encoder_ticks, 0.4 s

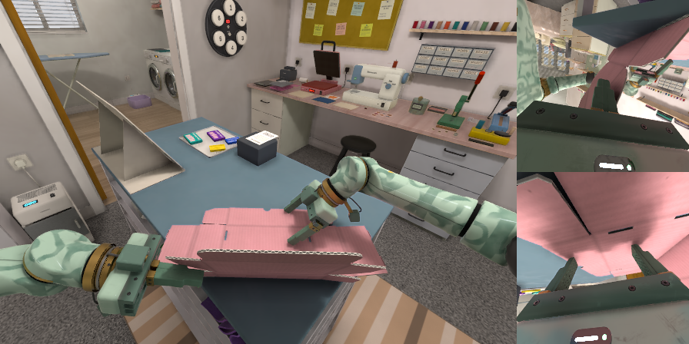R joints 82 33 -78 75 -93 73 103, 579 -70 868, 1 63 -78, -100 2 0, 99. L joints 90 70 -103 126 -25 34 72, 377 121 955, 2 -97 -23, 100 2 0, 0. Torso joints 252. Base. Head 0 35. Camera 175 24 1307, 83 -1 -56, 0 -100 2
2980,2423,1157,2906,984,2882,3216,99,3068,2842,872,3477,1761,2432,2866,0,252,0,0,2048,2048,2447

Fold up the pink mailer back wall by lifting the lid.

3058,2453,1104,2984,939,2959,3131,99,3261,2938,853,3471,1345,2688,3183,0,252,0,0,2048,2048,2447
